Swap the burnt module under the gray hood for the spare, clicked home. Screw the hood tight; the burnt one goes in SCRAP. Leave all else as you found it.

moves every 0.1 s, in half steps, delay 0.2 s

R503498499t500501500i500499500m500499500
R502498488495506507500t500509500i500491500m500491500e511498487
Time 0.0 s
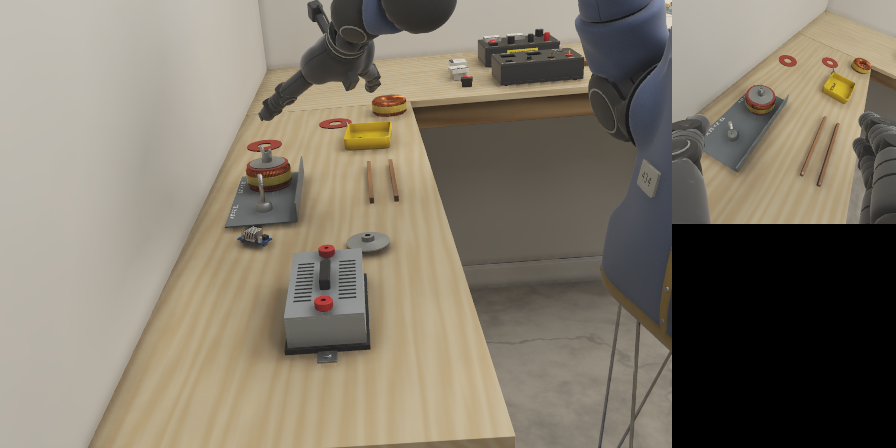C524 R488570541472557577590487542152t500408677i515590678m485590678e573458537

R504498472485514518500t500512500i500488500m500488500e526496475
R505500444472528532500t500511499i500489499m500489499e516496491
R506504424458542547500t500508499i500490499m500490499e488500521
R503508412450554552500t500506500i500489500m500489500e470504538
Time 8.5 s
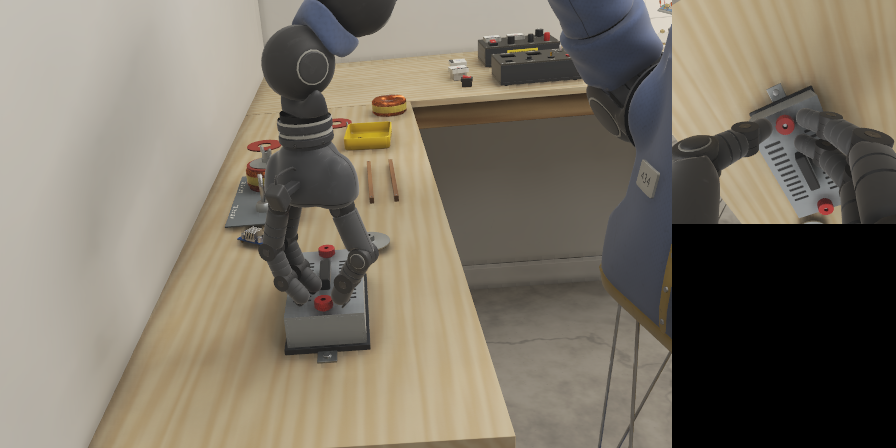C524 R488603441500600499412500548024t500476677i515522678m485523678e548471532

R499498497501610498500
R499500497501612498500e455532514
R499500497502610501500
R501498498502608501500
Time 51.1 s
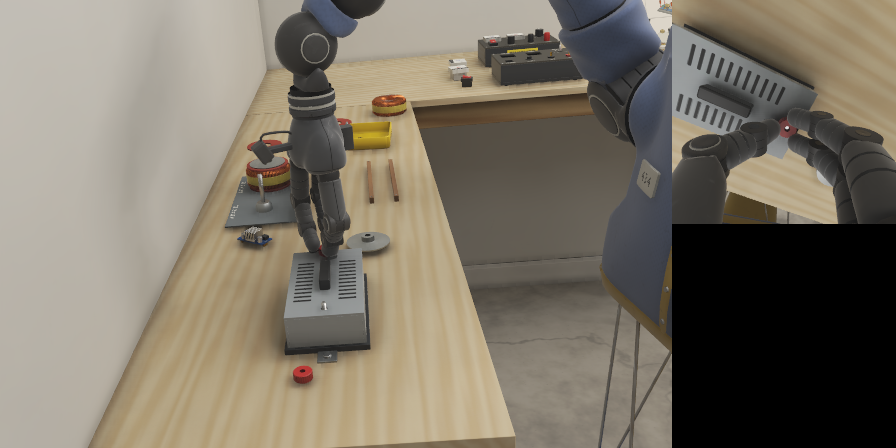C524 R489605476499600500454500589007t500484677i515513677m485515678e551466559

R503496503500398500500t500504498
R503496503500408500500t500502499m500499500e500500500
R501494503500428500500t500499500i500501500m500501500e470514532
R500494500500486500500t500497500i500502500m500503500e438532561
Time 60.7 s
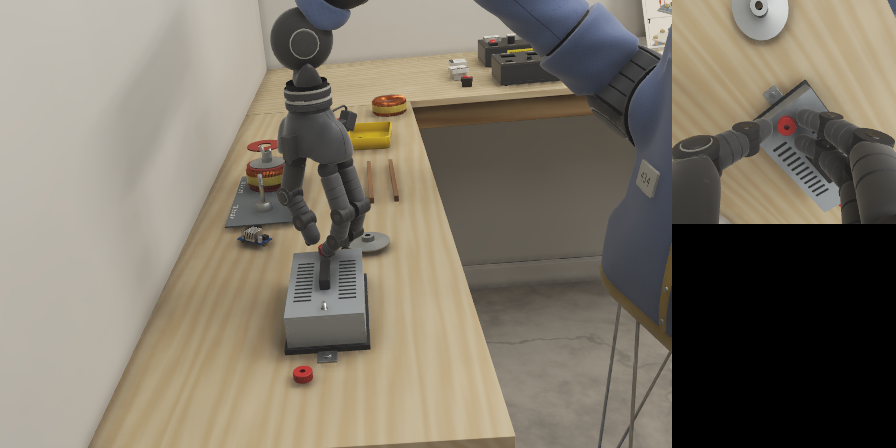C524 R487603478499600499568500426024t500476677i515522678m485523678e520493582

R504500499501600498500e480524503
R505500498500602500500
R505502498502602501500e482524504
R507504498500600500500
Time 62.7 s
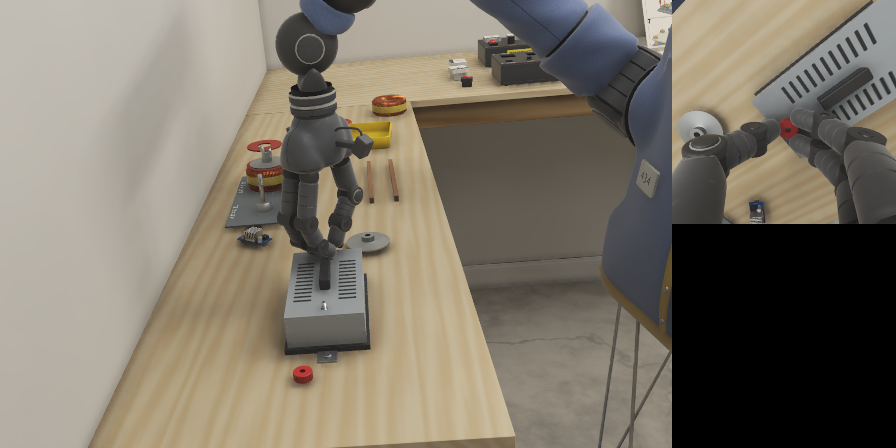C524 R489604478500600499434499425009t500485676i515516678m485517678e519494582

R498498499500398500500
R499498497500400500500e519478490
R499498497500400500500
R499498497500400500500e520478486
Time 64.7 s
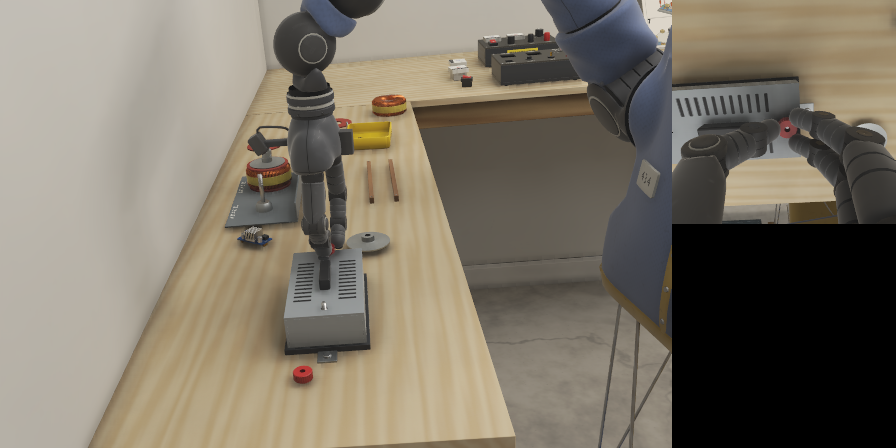C524 R488604476499600500503500600008t500485676i515515678m485516678e547468563

R506496502500394500500e532482469
R503498503500394500500
R503496503500396500500
R503496503499402502500t500505498i500497499m500497499e517492483
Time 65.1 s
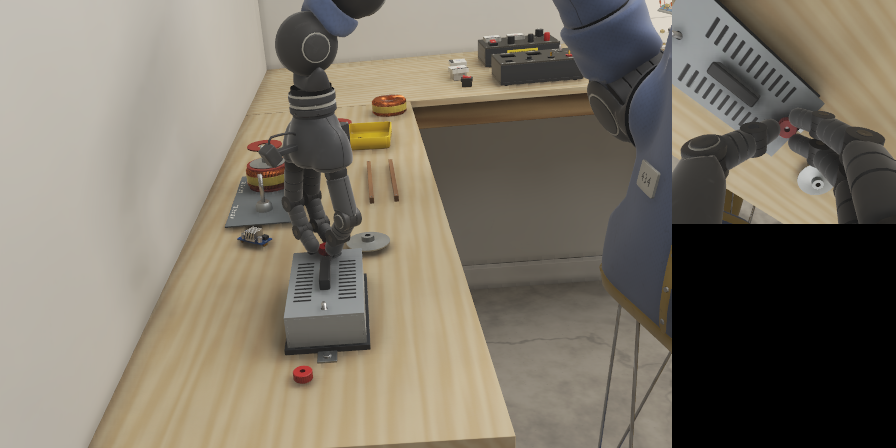C524 R489604477500600499432500573008t500484676i515514678m485516678e554464557

R501496503499414502500t500501500i500499500m500499500e490504509
R501494503500438500500t500499500i500501500m500501500e474514527
R501496503500468500500t500497500i500503500m500503500
Rt500497500i500504500m500505500
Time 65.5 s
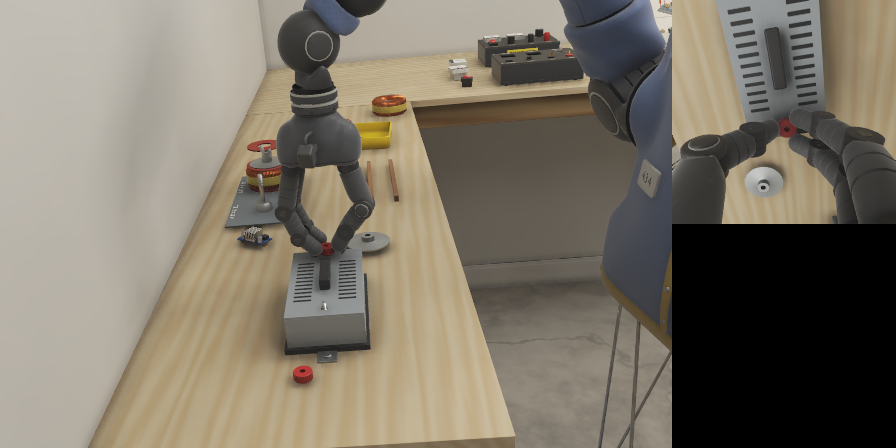C524 R489604477499600499401499516010t500483677i515515678m485516678e558462554

R503498497502500501500t500495500i500506500m500506500
Rt500495500i500506500m500504500
Ri500504500
hold
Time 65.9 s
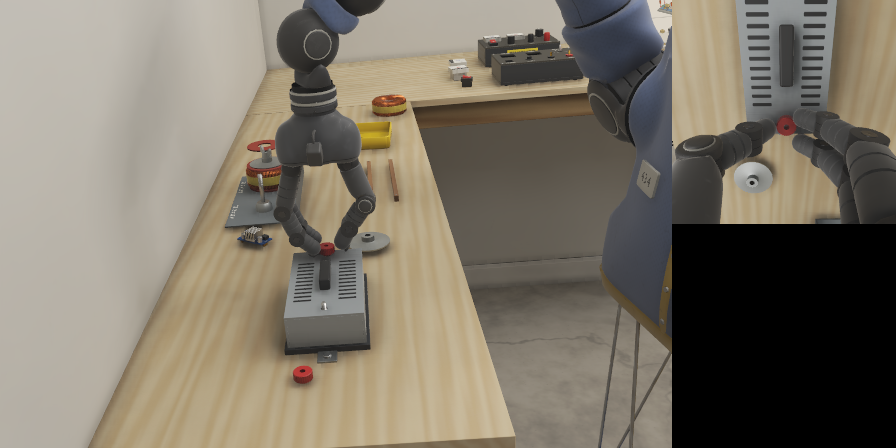C524 R489604477499600499400499507019t500479677i515520678m485521678e556463556

R503496499500504500500e487506508
R503494497500526500500e460520535
R501492496500554500500e427542563
R501494496500580500500e396570584
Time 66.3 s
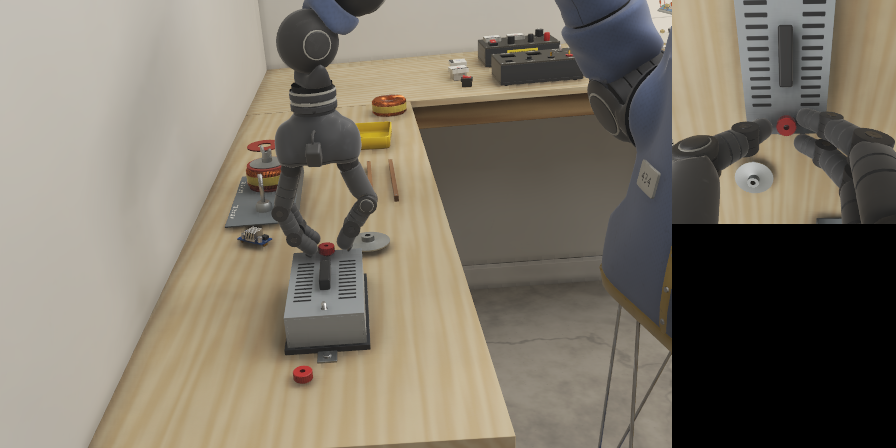C524 R489604477499600499401499510024t500476677i515523678m485522678e556463557

R501496496500596500500e398576572
R501498496501602498500
R502496494503602499500
R502496494502606501500
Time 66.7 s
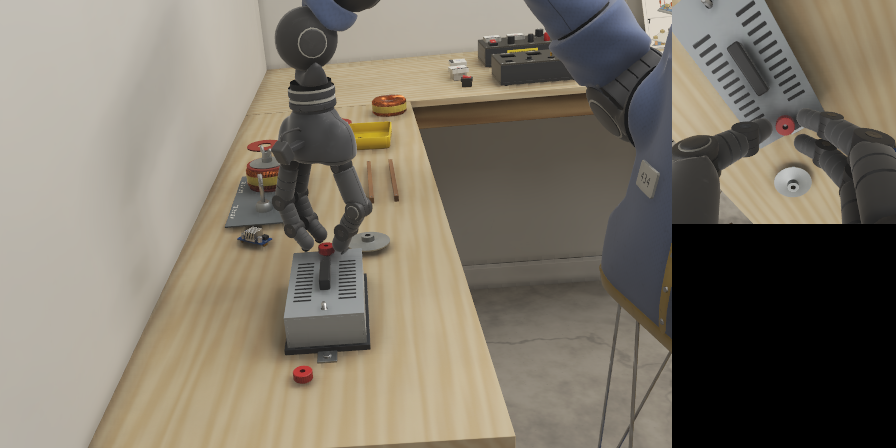C524 R488603477499600499423500564024t500476677i515523678m485522678e538475572

R501498496502604501500
R500500500500604500500e471528511
R498500499500604500500
R499498497500604500500
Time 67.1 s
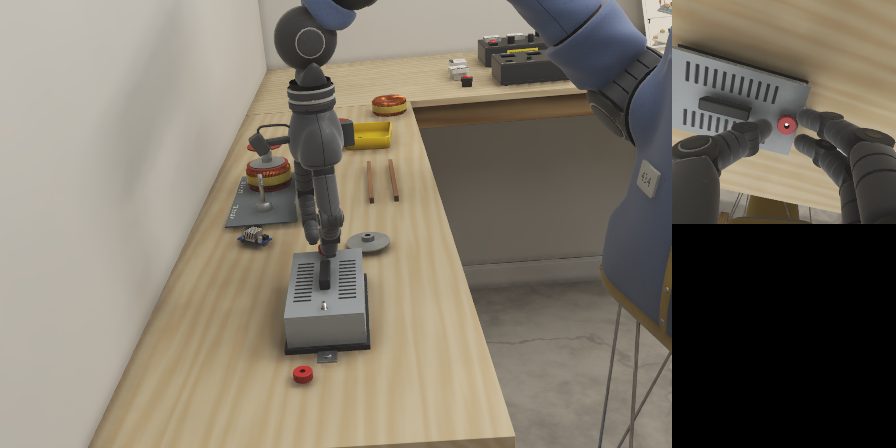C524 R488603477499600500489500599024t500476677i515523678m485522678e530482576

R501498498501604498500e471526509
R500498500501604498500
R502498501502604501500
R502500501502602501500e475528510
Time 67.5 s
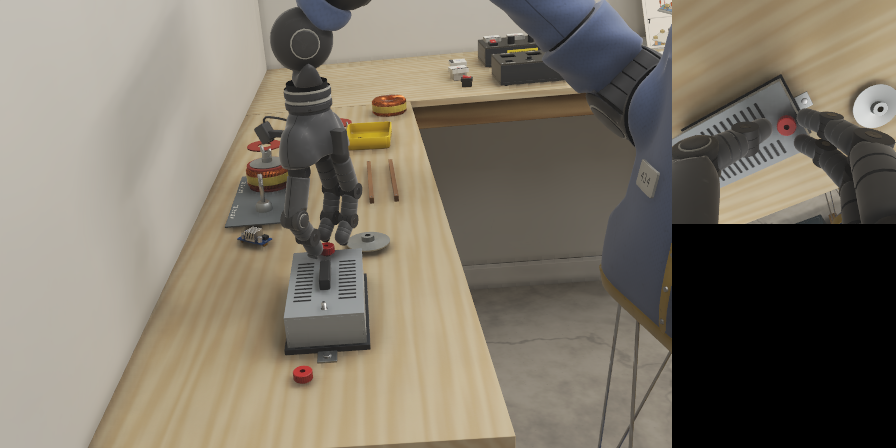C524 R488603477500600499560501580024t500476677i515523678m485522678e525487578

R500498500500596500500e490512505
R502498501500594500500
R504498501500594500500e487518506
R502502501500598500500
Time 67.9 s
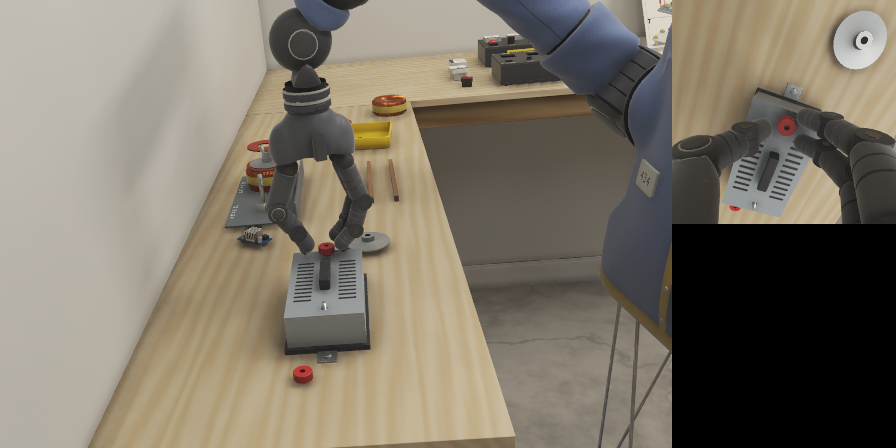C524 R487603477500600499598500520024t500476677i515523678m485522678e521491580

R502504501501598498500
R504506501501598498500e476528508
R504506501502592501500t500505500i500495500m500495500e496504501
R506502500502582501500e508490496
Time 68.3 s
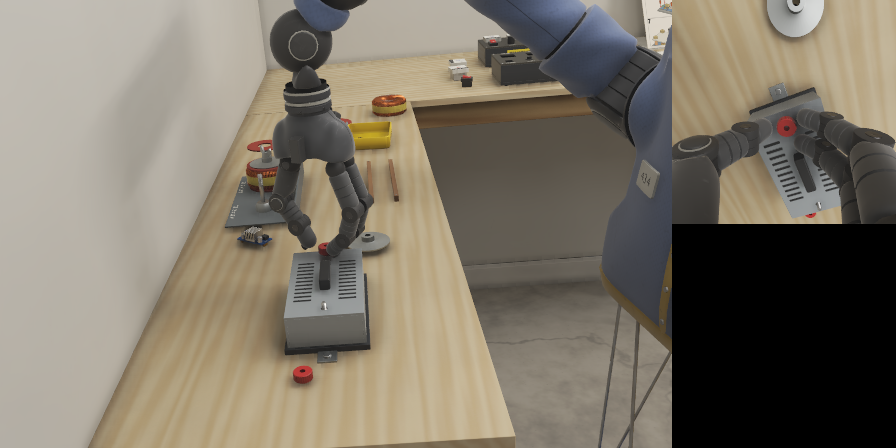C524 R487604478500600499587499451024t500476677i515523678m485522678e517496582

R507500498500560500500t500505500i500495500m500495500
R503498499500528500500t500505500i500495500m500495500
Rt500501500i500495500m500495500
Ri500495500m500499500
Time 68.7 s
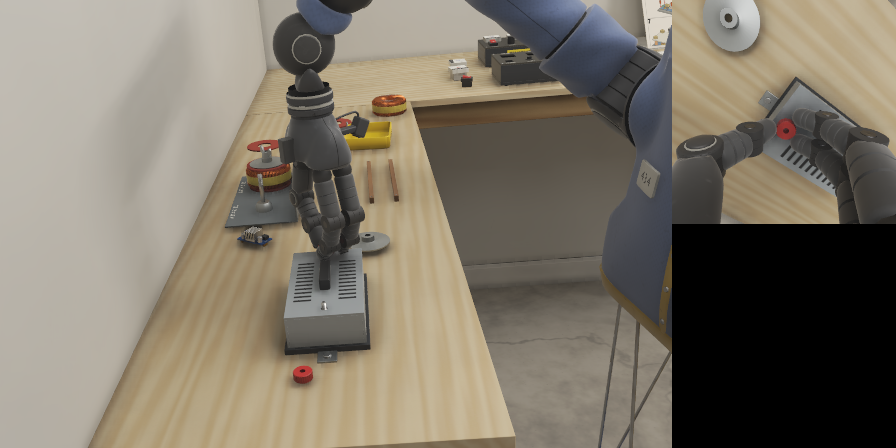C524 R488604478500600499552499414015t500481677i515518678m485518678e517496583

Rt500503499i500498499m500497499
R503498499500484500500t500507497i500497498m500495498
R501498498500458500500t500510496i500495497m500493497e508490494
R501498496500430500500t500508497i500496498
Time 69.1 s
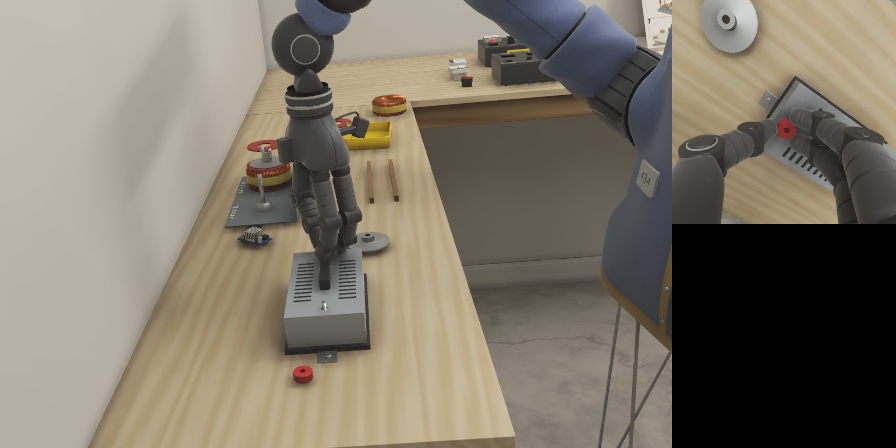C524 R488604478500600499552499415012t500482677i515515678m485517679e517496583

R501496496499412502500i500495498
R501496496499404502500t500508497i500494498m500493498e517478489
R501496496500402500500t500509497i500493498
R502496494500400500500e520476486
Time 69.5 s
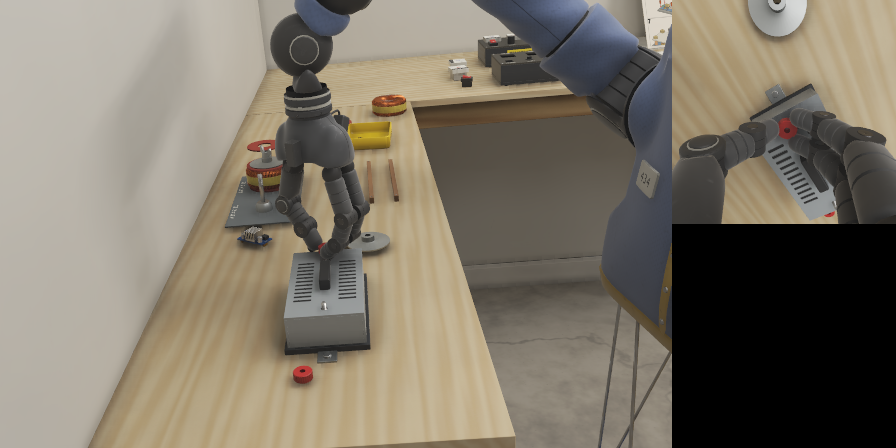C524 R487605478500600499584500445010t500483676i515515678m485516678e520493581

R501498496500398500500m500493497
R504496495499396502500e522476485
R504496495499396502500
R503496497500396500500e524476485
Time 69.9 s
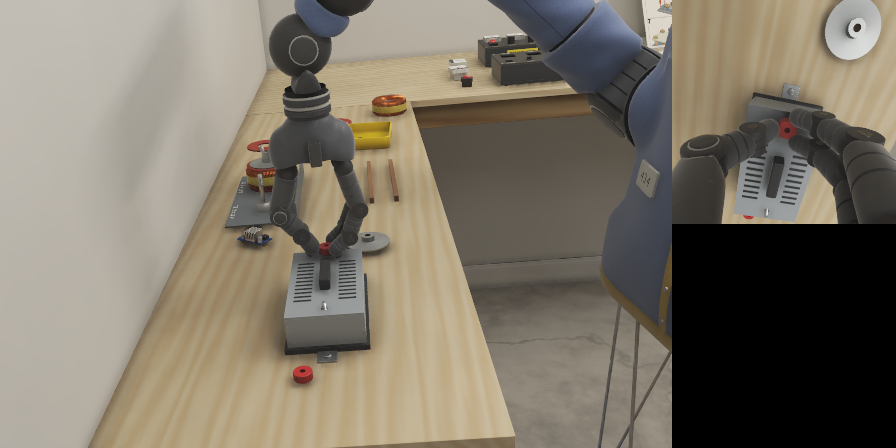C524 R487605477500600500597500524009t500483676i515515678m485516678e524488578

R505496498500396500500
R505496498500398500500
R505496498500396500500e524476485
R505496498500396500500
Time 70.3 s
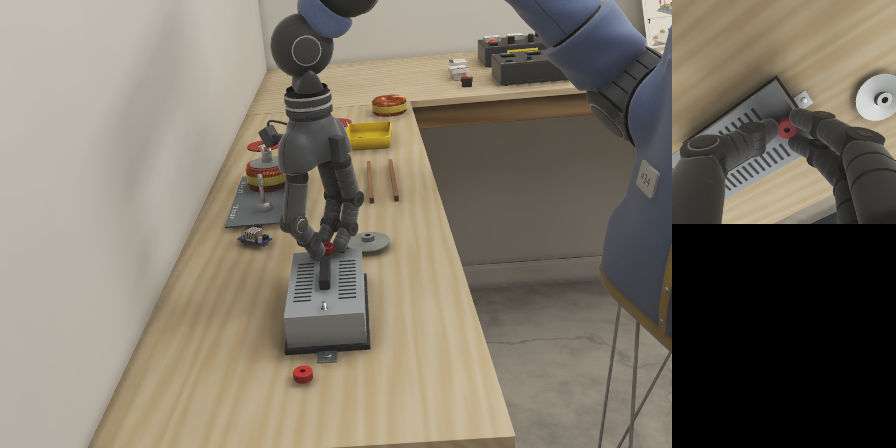C524 R488605477500600500554500584009t500483676i515515678m485516678e530482574

R504496499499396502500e529474483
R504496499499396502500
R506494500500396500500
R504496501500396500500e528478480
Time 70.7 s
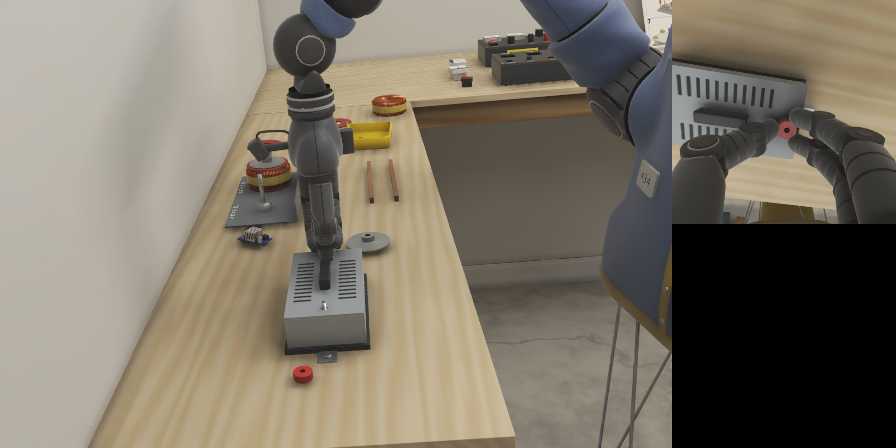C524 R488605477499600500481500598009t500483677i515515678m485515678e536477571

R504496501500396500500
R504496501500396500500
R503496503500402500500e516488491
R504498501500414500500e487510512
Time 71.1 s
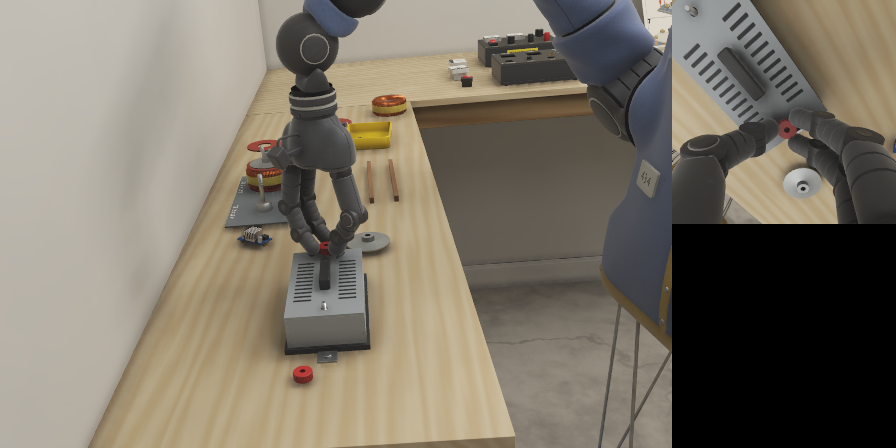C524 R489605477499600500419500559009t500483677i515515678m485515678e542472567

R502490501500440500500e472522526
R499476502e486512523
R498468506500508500500e501500515
R494474511500540500500t500508497i500495498m500495499e484514526
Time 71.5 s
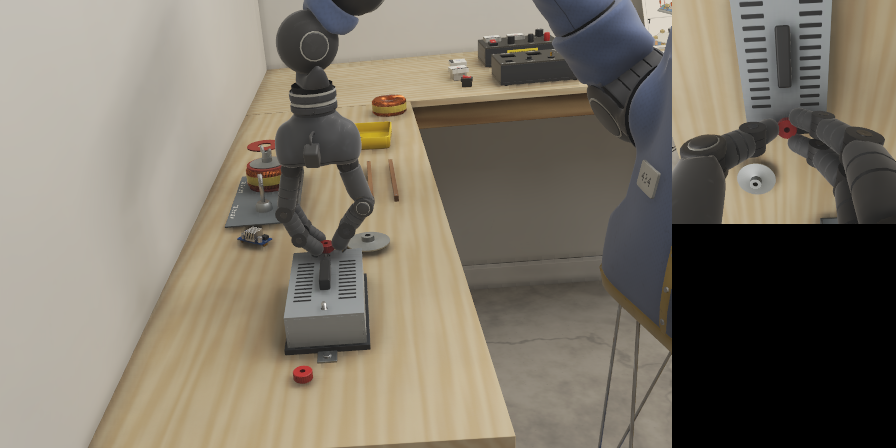C524 R489604477499600499401499511009t500483677i515515678m485515678e542472568

R486486521500564500500t500507497i500496498m500496499e458536542
R477498530500584500500t500508497i500495498e452540545
R474500533502596501500i500494498m500494498
R476500532503598499500t500509496i500493497m500493497
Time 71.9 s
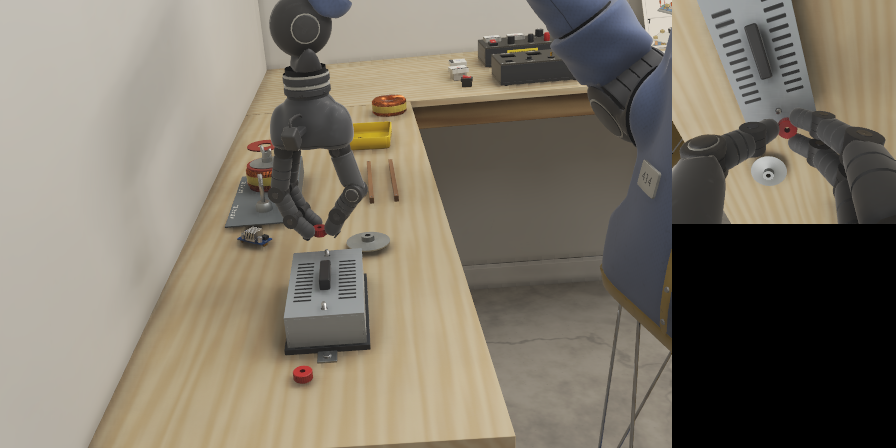C524 R486599481499600499409500541009t500483676i515515678m485516678e539475575

R478500533503600499500
R477502534500598500500
R479506531502600501500m500494498e474532531
R480512527502600501500e474530525
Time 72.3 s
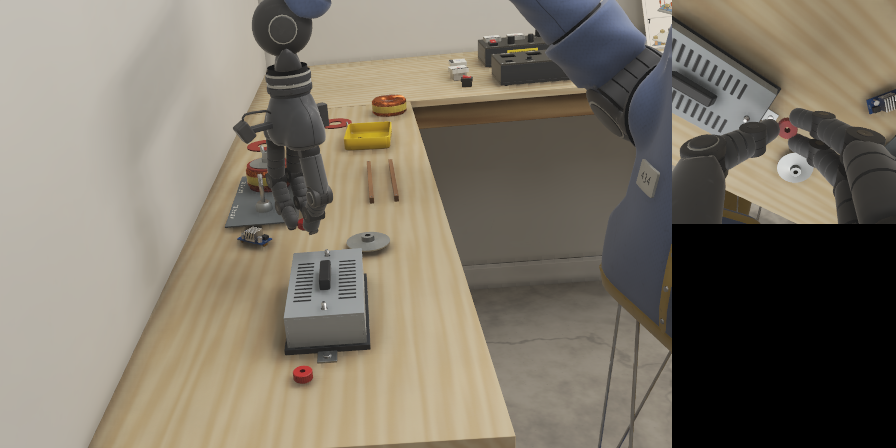C524 R481600488500600500458500591009t500484676i515515678m485516678e532481583

R488518517502598501500e470534519
R492526512502600501500e466540520
R498534506502598501500e462542516
R501538503502594501500e463542515
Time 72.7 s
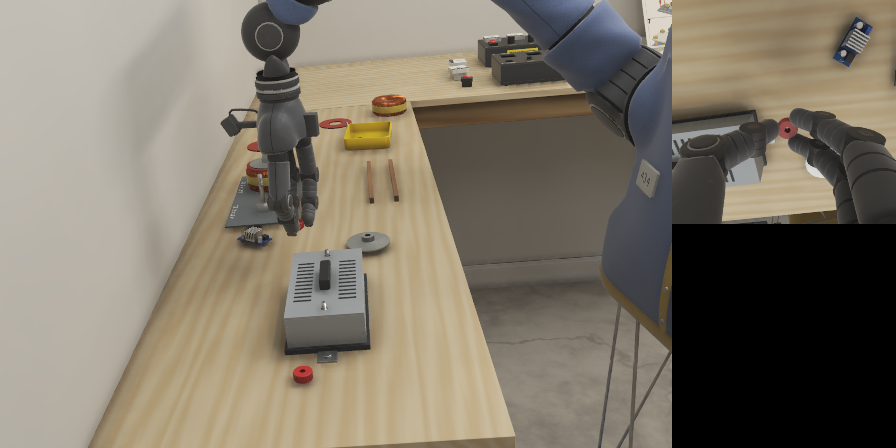C524 R477602493500600499520501598009t500484676i515515678m485516678e527488589

R503540499500584500500e464542511
R503538499500562500500
R503532497500536500500
R503532497500516500500
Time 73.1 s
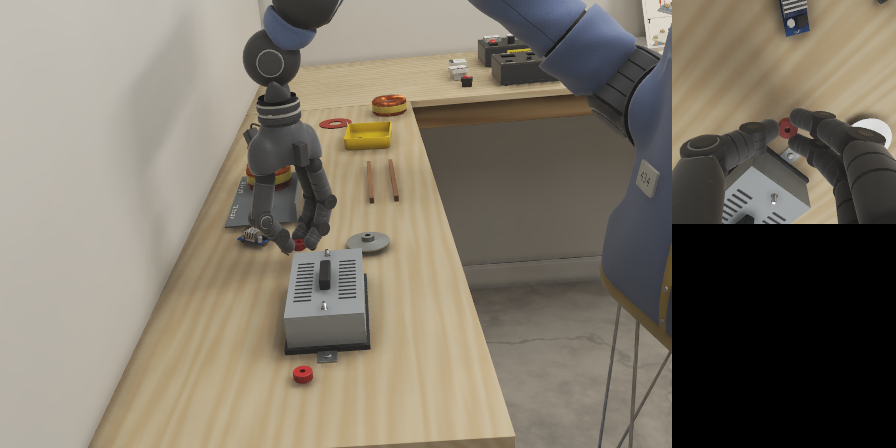C524 R476612495500600499581500559009t500484676i515515678m485516678e519497592

R503526499t500505498i500496499m500496499
Rt500501500i500499500m500499500
R503500499t500499500i500501500m500501500
Rt500497500i500503500m500503500
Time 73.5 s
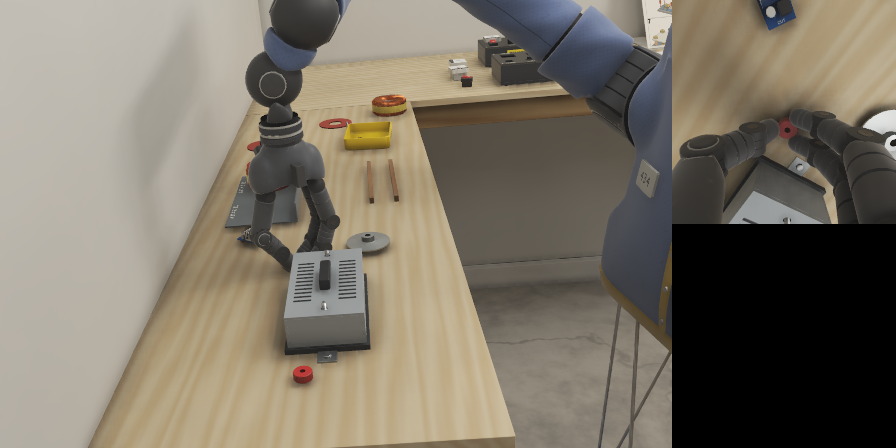C524 R476618494500600499587500549009t500484676i515515678m485516678e516501593

Rt500496500i500504500m500504500
Rt500492500i500507500m500507500
Rt500491501i500508500m500508500
Rt500491501i500508500m500508500
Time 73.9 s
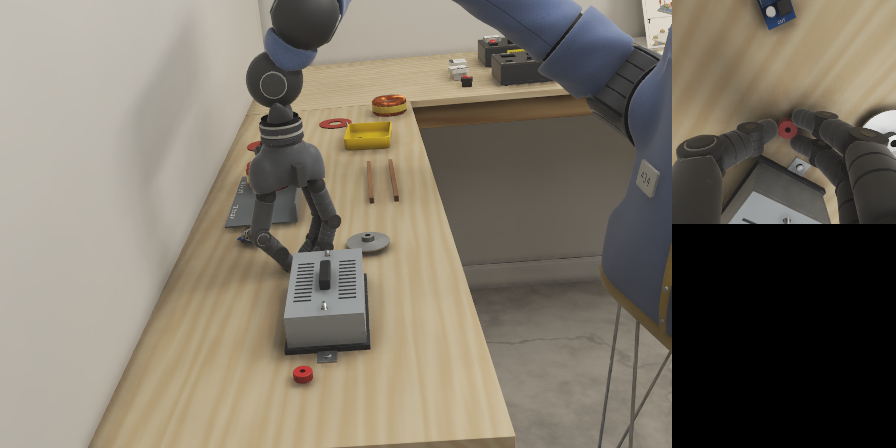C524 R476618494500600499587500549014t500481676i515518678m485519678e515502593

Rt500493501i500507500m500506500
Rt500494501i500502500m500501500
Rt500496501m500501500
Rt500503499i500496499m500497499
